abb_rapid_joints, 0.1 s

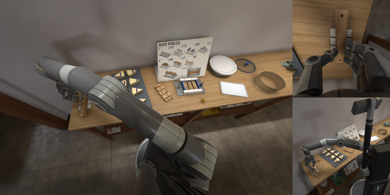R joints -79 61 2 45 -25 85 -66, 185 744 94, -2 3 -100, -51 86 4, 17, tips 0 -21 176, 30 19 178, 0 19 178, -30 19 178. Torso joints 785. Base. Camera 1 179 755, 44 16 -88, 34 -94 0
MoveAbsJ [-79.3,61.1,1.6,45.2,-24.8,85.4,-65.6], vmax, fine, tool0;
g_MoveTo 17.3;
Set_thumb [0.0,-21.4,175.7];
Set_index [30.3,19.2,178.3];
Set_middle [0.0,19.2,178.2];
Set_ring [-30.3,19.4,178.5];
Set_torso [784.8];
Set_base [0.0,0.0,0.0];

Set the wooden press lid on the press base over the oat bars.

MoveAbsJ [-79.2,61.4,1.7,45.5,-24.6,84.6,-65.3], vmax, fine, tool0;
g_MoveTo 35.0;
Set_thumb [0.0,-33.4,175.7];
Set_index [30.3,32.2,178.3];
Set_middle [0.0,31.2,178.2];
Set_ring [-30.3,31.4,178.5];
